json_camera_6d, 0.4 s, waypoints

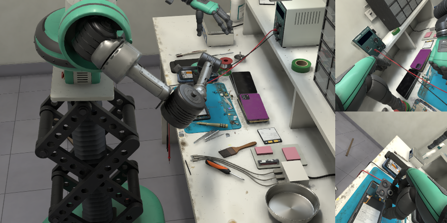R 106 -87 1956, 2 72 70, -17 -68 71, 24, tips 16 20 106, 16 74 108, 6 45 64, -10 41 58, -22 41 53. L 167 -291 1981, 28 86 43, -83 -1 55, 96, tips 15 12 123, 21 -106 124, 4 -106 125, -13 -107 122, -28 -104 102. Base. Camera 1888, -1 -81 -58
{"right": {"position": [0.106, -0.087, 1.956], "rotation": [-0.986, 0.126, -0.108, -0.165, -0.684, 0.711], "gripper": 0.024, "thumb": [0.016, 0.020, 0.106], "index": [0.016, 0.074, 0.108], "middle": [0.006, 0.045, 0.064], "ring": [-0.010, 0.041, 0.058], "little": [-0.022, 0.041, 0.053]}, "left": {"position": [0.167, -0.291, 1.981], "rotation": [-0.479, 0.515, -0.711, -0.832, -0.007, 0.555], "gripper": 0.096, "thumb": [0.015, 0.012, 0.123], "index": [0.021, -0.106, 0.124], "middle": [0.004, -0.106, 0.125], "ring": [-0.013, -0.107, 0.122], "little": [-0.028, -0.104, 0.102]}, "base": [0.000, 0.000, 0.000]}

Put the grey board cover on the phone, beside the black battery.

{"right": {"position": [0.095, -0.069, 1.989], "rotation": [-0.985, 0.114, -0.131, -0.173, -0.693, 0.700], "gripper": 0.009, "thumb": [0.016, 0.023, 0.106], "index": [0.017, 0.070, 0.107], "middle": [0.006, 0.044, 0.064], "ring": [-0.010, 0.042, 0.058], "little": [-0.021, 0.041, 0.053]}, "left": {"position": [0.167, -0.291, 1.981], "rotation": [-0.479, 0.514, -0.711, -0.832, -0.007, 0.555], "gripper": 0.096, "thumb": [0.015, 0.012, 0.123], "index": [0.021, -0.106, 0.124], "middle": [0.004, -0.106, 0.125], "ring": [-0.013, -0.107, 0.122], "little": [-0.028, -0.104, 0.102]}, "base": [0.000, 0.000, 0.000]}
